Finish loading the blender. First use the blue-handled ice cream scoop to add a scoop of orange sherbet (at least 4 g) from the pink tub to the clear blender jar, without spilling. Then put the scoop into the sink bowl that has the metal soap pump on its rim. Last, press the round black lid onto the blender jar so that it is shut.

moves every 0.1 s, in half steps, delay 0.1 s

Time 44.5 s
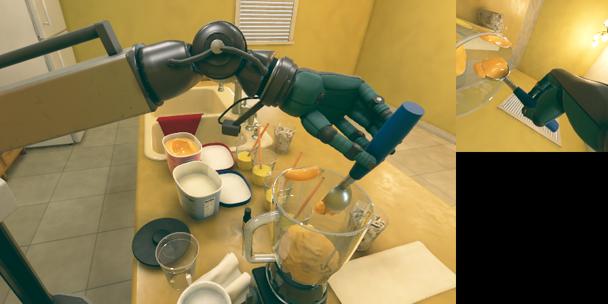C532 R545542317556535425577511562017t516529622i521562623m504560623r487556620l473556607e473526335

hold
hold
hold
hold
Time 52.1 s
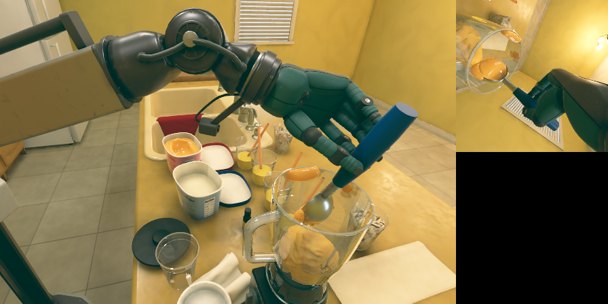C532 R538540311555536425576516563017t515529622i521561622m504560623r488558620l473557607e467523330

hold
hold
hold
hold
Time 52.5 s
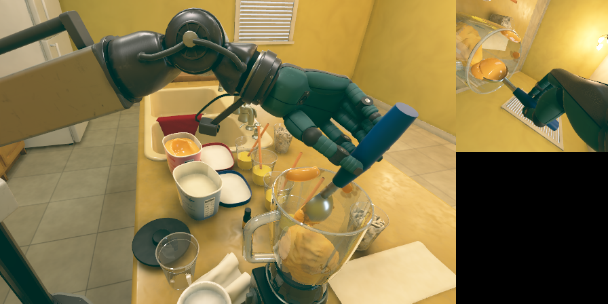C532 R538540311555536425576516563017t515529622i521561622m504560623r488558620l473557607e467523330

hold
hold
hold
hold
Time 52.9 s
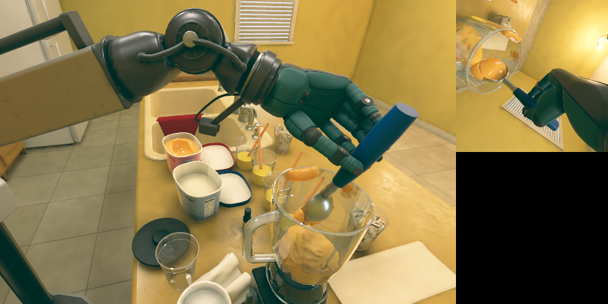C532 R538540311555536425576516563017t515529622i521561622m504560623r488558620l473557607e467523330

hold
hold
hold
hold
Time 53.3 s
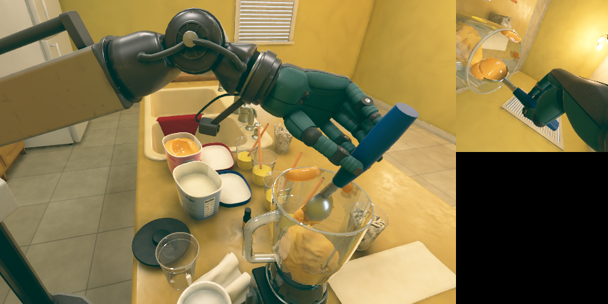C532 R538540311555536425576516563017t515529622i521561622m504560623r488558620l473557607e467523330

hold
hold
hold
hold
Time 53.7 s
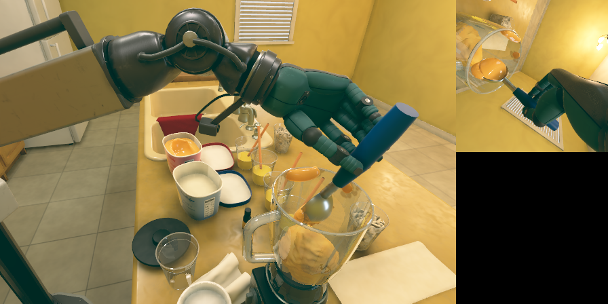C532 R538540311555536425576516563017t515529622i521561622m504560623r488558620l473557607e467523330

hold
R498500496
R491502489506500496500
R483502479511500491500
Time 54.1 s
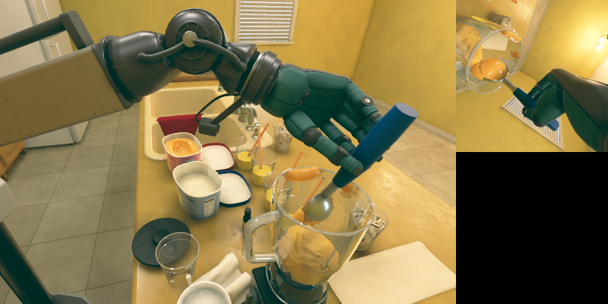C532 R538540311555536425576516563017t515529622i521561622m504560623r488558620l473557607e467523330

R474506470517502485500
R468508464519502483500
R470508466519502485500
R478504472515502487500
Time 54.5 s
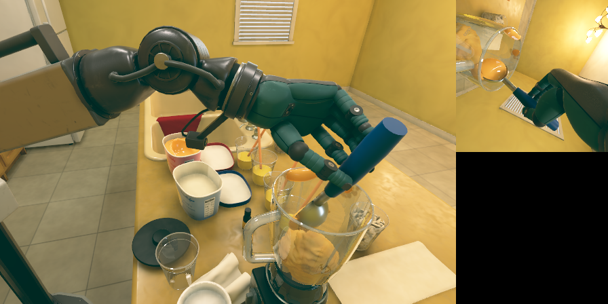C532 R533542306558539429577502564017t515529622i521561622m504560623r488558620l473557607e460527324

R487496483509500493500
R496488494502500498500
R502482498496500504500
R504480500493500508500
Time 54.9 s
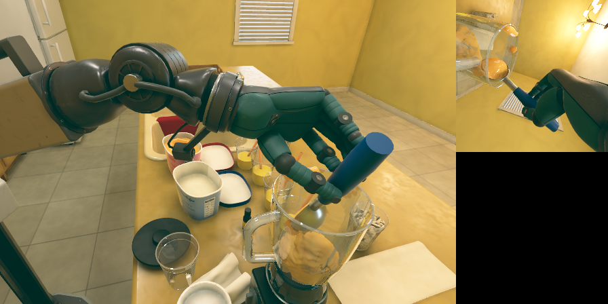C532 R530541303560540431577492563017t516529622i521561622m504560623r489557620l473557607e456528320

R506480502491500509500
R504480502491500509500
R502482500491500509500
R502484498491500511500
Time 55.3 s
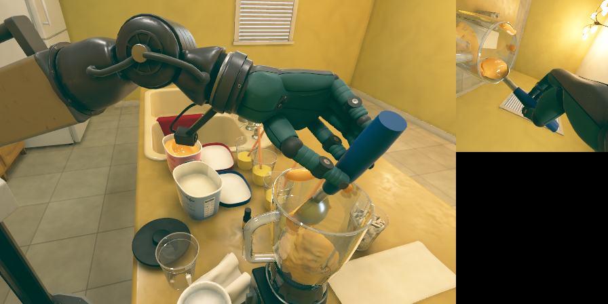C532 R531538304558540429578500563017t516529622i521561622m504560623r489557620l473557607e458523322

R500486496491500511500
R498486496491500509500
R496490496491500509500
R496492494491500509500
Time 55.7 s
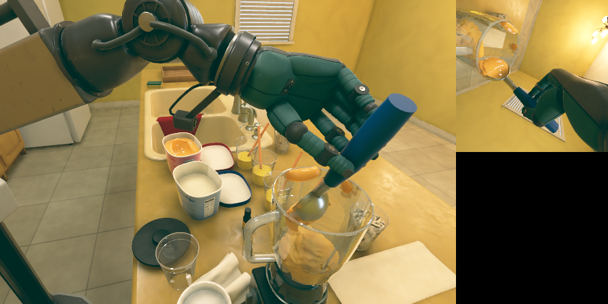C532 R531534304555539426577511563017t516529622i521561622m504560623r489556619l473557607e460518323

R496492494493500510500
R496488494493500508500
R498480494498500506500
R502472496504502502500
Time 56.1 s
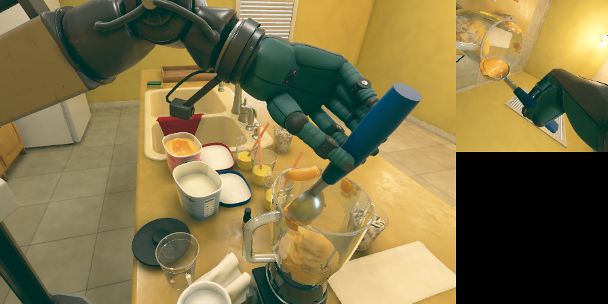C532 R530532303552539424576519562017t516529622i521561622m504560623r489556619l473557607e462515324

R508476495514504505500
R512486495522506507500
R515492493530506508500
R515496491533508510500
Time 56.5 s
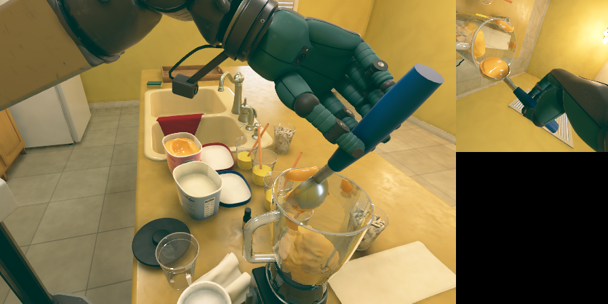C532 R531528303549545426577518562017t516529622i521561622m504560623r489556619l473557607e465508322

R517498491533508510500
R516502495533508510500
R514504495535508510500
R512504495535510510500
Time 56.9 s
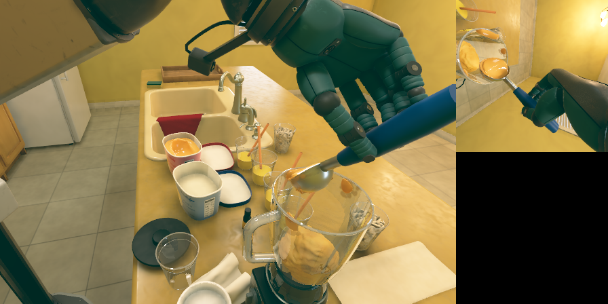C532 R534529302542565436579508560017t516529622i521561622m504560623r489556619l473557607e472502316

R512506497535508510500
R512508499533508510500
R510508499527508510500
R506506500522506507500
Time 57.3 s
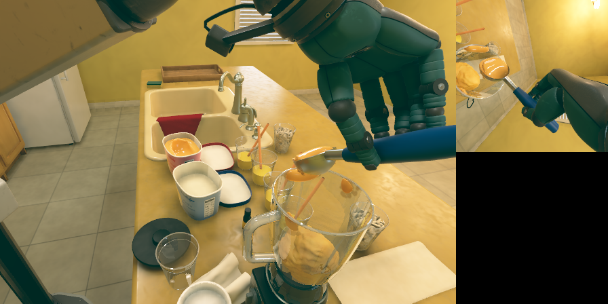C532 R537531302532582453583499556017t516529622i521561622m504560623r489556619l473557607e478499309

R502502498512502503500t498533485r500493497l500499500
hold
R498498498502500500500
hold
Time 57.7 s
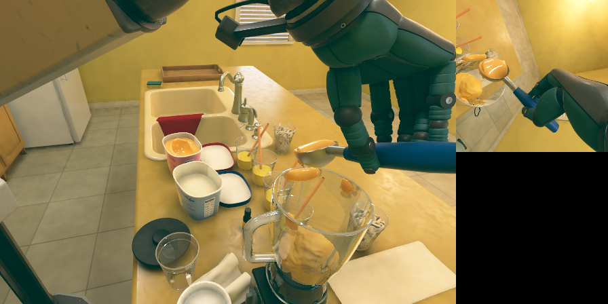C532 R538532303528589463585496553017t516529622i521561622m504560623r488556619l473556607e480499307

hold
R500498496
hold
hold
